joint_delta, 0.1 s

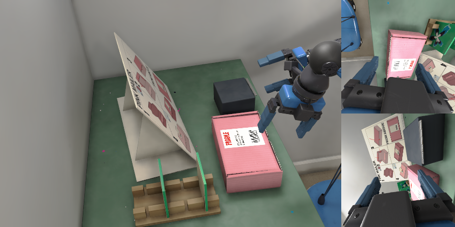R joints -22 -29 101 85 23 12, 428 -170 155, 96 -3 -26, -26 1 -97, 94. L joints -17 -2 110 2 -89 103, 468 85 172, 30 -14 -94, 95 -5 31, 94. Torso joints 821. Base. Camera 750 745 815, -1 -77 -64, -99 10 -10

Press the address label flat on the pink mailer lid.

done
